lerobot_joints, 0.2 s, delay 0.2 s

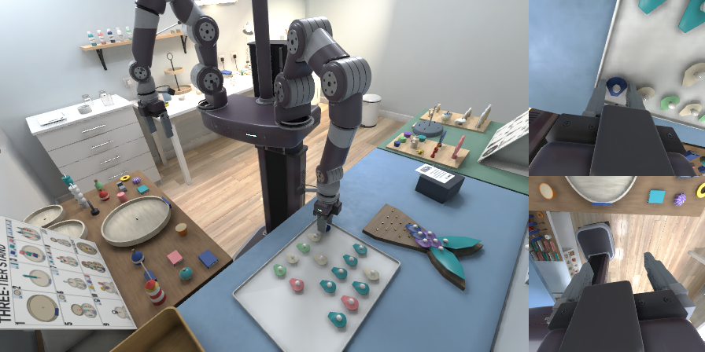R joints 27 -7 28 132 0 27 -27, 260 -288 1099, 0 0 -100, 0 -100 0, 94. L joints 60 28 76 89 1 -13 26, 158 360 829, 0 1 -100, 100 -6 0, 38. Torso joints 832. Base. Camera 753 564 1489, -65 -49 -58, -55 83 -8
{"right_j1.pos": 26.9, "right_j2.pos": -7.1, "right_j3.pos": 28.1, "right_j4.pos": 132.0, "right_j5.pos": 0.1, "right_j6.pos": 27.0, "right_j7.pos": -27.0, "right_grip.pos": 100, "left_j1.pos": 60.1, "left_j2.pos": 27.5, "left_j3.pos": 76.3, "left_j4.pos": 88.6, "left_j5.pos": 0.9, "left_j6.pos": -12.7, "left_j7.pos": 25.8, "left_grip.pos": 40, "t1.pos": 831.8, "forward.pos": 0.0, "left.pos": 0.0, "turn_left.pos": 0.0}

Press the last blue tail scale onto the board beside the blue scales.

{"right_j1.pos": 26.8, "right_j2.pos": -7.1, "right_j3.pos": 28.2, "right_j4.pos": 132.0, "right_j5.pos": 0.0, "right_j6.pos": 27.0, "right_j7.pos": -26.9, "right_grip.pos": 100, "left_j1.pos": 60.1, "left_j2.pos": 27.6, "left_j3.pos": 76.2, "left_j4.pos": 88.5, "left_j5.pos": 0.9, "left_j6.pos": -12.6, "left_j7.pos": 25.9, "left_grip.pos": 0, "t1.pos": 831.8, "forward.pos": 0.0, "left.pos": 0.0, "turn_left.pos": 0.0}
